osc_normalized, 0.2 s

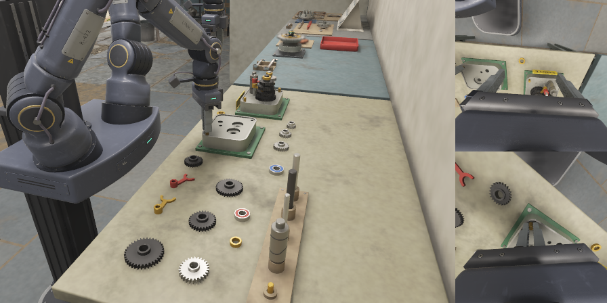R 355 90 920, 0 0 -100, -64 77 0, 9. L 283 377 1068, 0 0 -100, 0 100 0, 110. Base. Camera 679 -784 1358, -25 84 -49, 96 29 0

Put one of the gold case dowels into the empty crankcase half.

[-0.002, -0.001, -0.046, 0.000, 0.000, 0.000, 1.00, -0.002, -0.001, 0.001, 0.000, 0.000, 0.000, -1.00, 0.000, 0.000, 0.000]
